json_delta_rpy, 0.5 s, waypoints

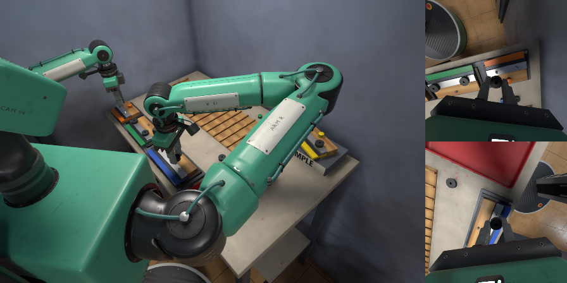R 367 -91 103, 0 0 -100, -99 13 0, 26. L 647 247 103, 0 0 -100, 90 43 0, 26. Base. Camera -114 -359 652, 70 21 -68, 21 -97 -9

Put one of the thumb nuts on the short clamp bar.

{"right": {"position": {"x": -0.5, "y": 0.4, "z": -16.7}, "grip": 0.16}, "left": {"position": {"x": 1.1, "y": 0.3, "z": -16.4}, "grip": 0.15}, "base": {"forward": 0.1, "left": -0.1, "turn_left": 0.0}}
